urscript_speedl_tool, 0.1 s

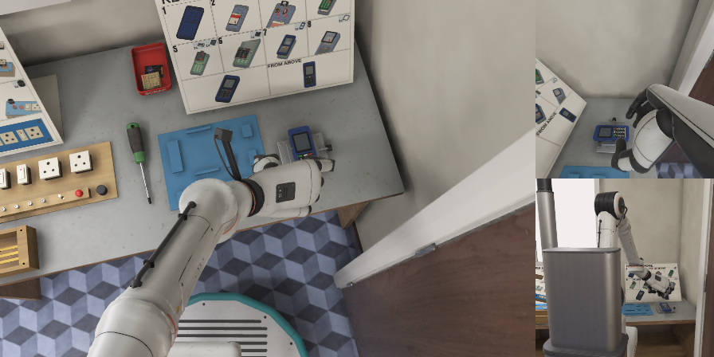R 41 917 320, 2 83 56, 100 0 -3, 30, tips 23 31 157, 23 103 159, 9 62 105, -14 57 94, -30 56 85. Camera 1054, -1 96 29, 100 1 0

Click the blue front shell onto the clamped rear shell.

halt
